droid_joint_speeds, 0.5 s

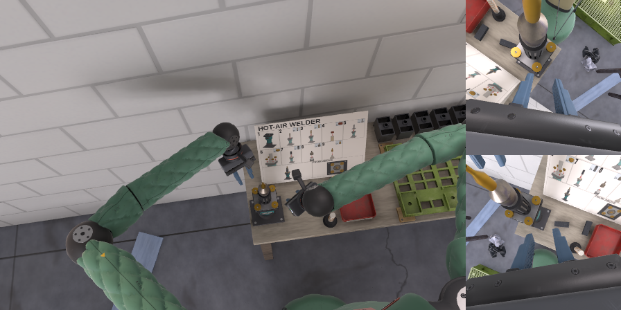R joints 68 42 -91 138 42 -85 76, 537 -47 323, 39 15 -91, 36 -93 0, 32. L joints 82 36 -101 102 105 -82 -106, 668 82 295, -42 -9 -91, -19 98 0, 34. Torso joints 891. Camera 209 124 1621, 39 -2 -92, -32 -94 -11

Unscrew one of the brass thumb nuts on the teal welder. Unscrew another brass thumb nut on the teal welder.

[-0.22, -0.28, -0.09, -0.23, -0.28, -0.19, 0.43, 0.71, -0.09, -0.05, -0.04, -0.09, -0.08, 0.04, -0.11, 0.69, 0.006]
